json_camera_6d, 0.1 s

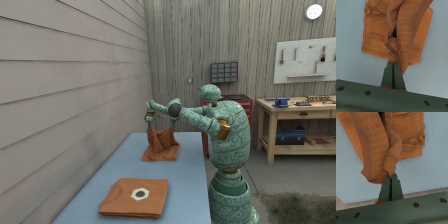R -158 144 1491, -11 95 29, -13 27 -95, 3. L 40 133 1460, -11 96 27, 14 -26 96, 2. Base. Camera 723, -7 -96 -25
{"right": {"position": [-0.158, 0.144, 1.491], "rotation": [0.986, 0.140, -0.092, -0.128, 0.272, -0.954], "gripper": 0.003}, "left": {"position": [0.040, 0.133, 1.460], "rotation": [-0.984, -0.140, 0.108, 0.141, -0.259, 0.955], "gripper": 0.002}, "base": [0.000, 0.000, 0.000]}

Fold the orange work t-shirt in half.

{"right": {"position": [-0.159, 0.154, 1.488], "rotation": [0.986, 0.140, -0.091, -0.127, 0.272, -0.954], "gripper": 0.000}, "left": {"position": [0.039, 0.143, 1.457], "rotation": [-0.984, -0.139, 0.108, 0.141, -0.259, 0.956], "gripper": 0.000}, "base": [0.000, 0.000, 0.000]}
